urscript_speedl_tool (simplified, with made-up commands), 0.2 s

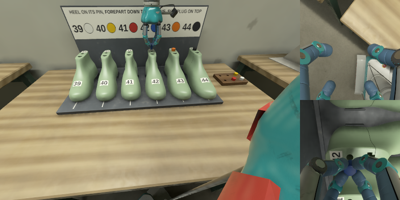R 7 146 529, 0 100 0, -64 0 -76, 12, tips 0 -12 122, 13 0 122, 0 13 123, -12 0 123. L -448 87 -58, -20 95 23, 4 -23 97, 65, tips 0 39 123, 39 0 123, 0 -39 123, -39 0 123. Base. Head -40 43. Camera 311, 0 68 73, 100 0 0

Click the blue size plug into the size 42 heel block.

right: speedl(in_tool([-0.002, -0.003, 0.014, -0.03, -0.03, 0.00]), a=5)
right: rq_move(255)
right: set_thumb([0.000, 0.000, 0.000])
right: set_index([0.000, 0.000, 0.000])
right: set_middle([0.000, 0.000, 0.000])
right: set_ring([0.000, 0.000, 0.000])
left: speedl(in_tool([0.000, 0.000, 0.000, 0.00, 0.00, 0.00]), a=5)
left: rq_move(123)
left: set_thumb([0.000, 0.000, 0.000])
left: set_index([0.000, 0.000, 0.000])
left: set_middle([0.000, 0.000, 0.000])
left: set_ring([0.000, 0.000, 0.000])
set_base([0.000, 0.000, 0.00])
set_head([0.00, 0.00])
